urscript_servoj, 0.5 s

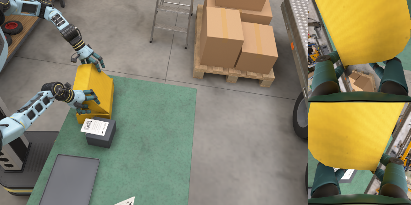R joints 71 55 -91 120 43 -53 51, 507 -112 153, 55 30 -78, 69 35 63, 48, tips 19 -31 131, 19 33 131, -19 32 131, -19 -32 132. L joints 39 50 -54 120 41 -64 33, 507 120 154, 54 -31 -78, -69 36 -62, 48, tips 19 31 132, 19 -33 131, -19 -32 131, -19 32 131. Torso joints 799. Base. Camera 721 -877 1135, 6 62 -78, 100 -3 6
servoj([1.2373, 0.9572, -1.5825, 2.1003, 0.7537, -0.9222, 0.8943]) # right
rq_move(147) # right
set_thumb([0.019, -0.031, 0.131]) # right
set_index([0.019, 0.033, 0.131]) # right
set_middle([-0.019, 0.032, 0.131]) # right
set_ring([-0.019, -0.032, 0.132]) # right
servoj([0.6728, 0.8762, -0.9501, 2.1025, 0.7091, -1.1243, 0.5764]) # left
rq_move(146) # left
set_thumb([0.019, 0.031, 0.132]) # left
set_index([0.019, -0.033, 0.131]) # left
set_middle([-0.019, -0.032, 0.131]) # left
set_ring([-0.019, 0.032, 0.131]) # left
set_torso([0.799])
set_base([0.000, 0.000, 0.0000])

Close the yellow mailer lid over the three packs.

servoj([0.9987, 1.0369, -1.6101, 2.2005, 0.1019, -0.8518, 1.1675]) # right
rq_move(181) # right
set_index([0.019, 0.029, 0.131]) # right
set_ring([-0.019, -0.032, 0.131]) # right
servoj([0.4259, 0.9850, -0.9869, 2.2023, 0.1915, -0.8574, 0.7767]) # left
rq_move(180) # left
set_thumb([0.019, 0.031, 0.131]) # left
set_index([0.019, -0.028, 0.131]) # left
set_middle([-0.019, -0.031, 0.131]) # left
set_ring([-0.019, 0.031, 0.131]) # left
set_base([0.000, 0.000, 0.0001])
